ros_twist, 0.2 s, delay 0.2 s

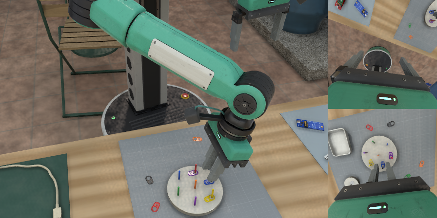R 765 -211 857, -4 -26 -96, -99 17 0, 22. L 578 7 1026, 0 0 -100, 0 -100 0, 110. Camera 1110 -488 1426, -67 32 -67, 42 91 1

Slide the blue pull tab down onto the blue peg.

right_twist: {linear: {x: 0.000, y: 0.000, z: -0.040}, angular: {x: 0.00, y: 0.00, z: 0.00}}
right_gripper: {position: 0.022}
left_twist: {linear: {x: 0.000, y: 0.000, z: 0.000}, angular: {x: 0.00, y: 0.00, z: 0.00}}
left_gripper: {position: 0.110}
